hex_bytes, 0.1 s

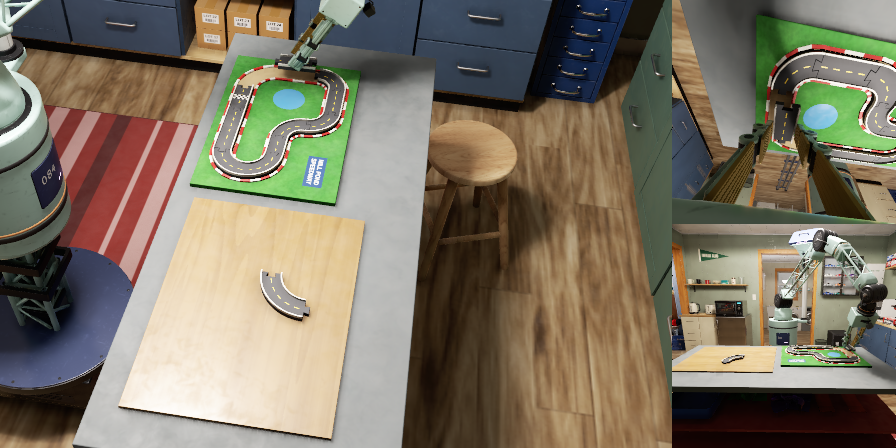R -28 1173 1631, -49 87 3, -10 -2 -100, 43. Camera 1262, 4 74 67, 100 -5 0

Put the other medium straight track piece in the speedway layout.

8297E2838800800800CCC
